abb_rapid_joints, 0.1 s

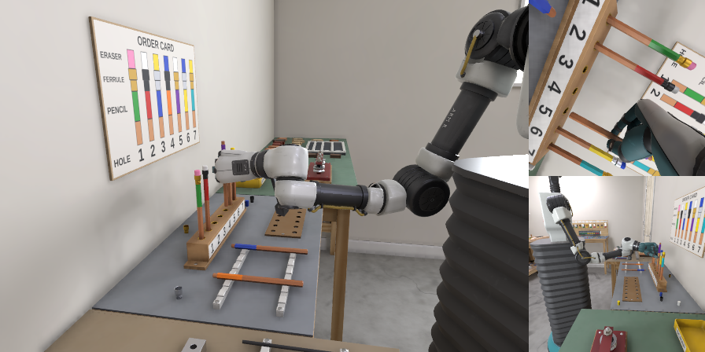R joints 14 9 85 -59 -48 -15, 539 -442 1035, 12 -97 -21, 99 13 -1, 0, tips 16 34 125, 16 55 126, 7 44 67, -10 42 60, -21 40 55. Torso joints 439. Base. Camera 612 414 1254, -20 -95 -26, -98 21 -1
MoveAbsJ [13.7,9.3,85.1,-58.6,-47.9,-14.8], vmax, fine, tool0;
g_MoveTo 0.3;
Set_thumb [15.7,34.4,124.8];
Set_index [16.3,55.5,126.1];
Set_middle [6.6,43.8,67.5];
Set_ring [-10.1,41.5,59.8];
Set_little [-21.5,39.9,54.6];
Set_torso [438.8];
Set_base [0.0,0.0,0.0];

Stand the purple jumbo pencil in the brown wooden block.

MoveAbsJ [13.2,9.6,84.2,-60.5,-46.8,-12.3], vmax, fine, tool0;
g_MoveTo 0.2;
Set_thumb [16.8,40.8,123.3];
Set_index [17.1,49.5,124.4];
Set_middle [6.6,43.7,67.4];
Set_ring [-10.2,41.7,59.5];
Set_little [-21.1,39.9,54.6];
